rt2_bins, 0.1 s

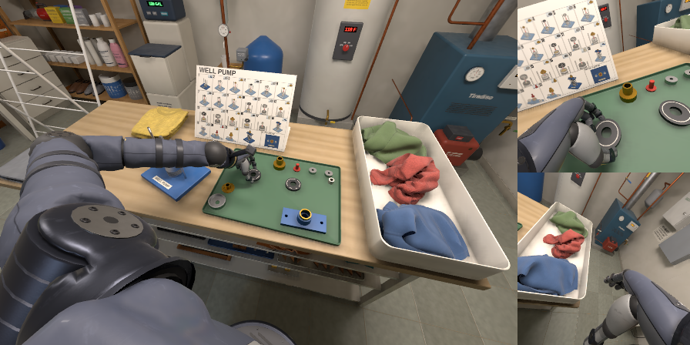R 517 -325 274, 0 0 -100, 100 0 0, 96, tips 15 -12 123, 21 106 124, 4 106 125, -13 107 122, -28 104 102. L 518 366 27, 17 -34 -93, -90 -44 0, 33, tips 15 -13 124, 15 -80 125, 6 -44 69, -10 -40 62, -21 -40 55. Base. Head 36 47. Camera 115 47 584, 55 40 -73, 59 -81 0

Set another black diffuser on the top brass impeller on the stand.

0 128 128 128 128 128 128 0 128 128 128 128 128 128 128 128 128 128 128 128 128 128 128 126 131 142 128 128 130 206 128 128 128 128 128 128 128 128 126 128 128 127 127 129 127 128 128 128 128 128
